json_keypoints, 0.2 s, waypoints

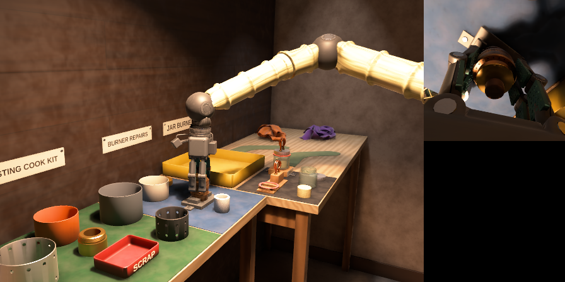R 814 -107 926, 1 0 -100, 27 -96 0, 56. Base. Camera 320 854 1298, 42 -88 -22, -90 -43 1
{"arm": {"points": [813.0, -107.3, 1045.6, 803.5, -70.2, 925.7, 824.0, -143.8, 925.6]}, "base": [0.0, 0.0, 0.000]}

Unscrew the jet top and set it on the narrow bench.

{"arm": {"points": [812.3, -106.7, 1049.8, 804.3, -74.2, 929.9, 821.9, -138.3, 929.8]}, "base": [0.0, 0.0, 0.001]}
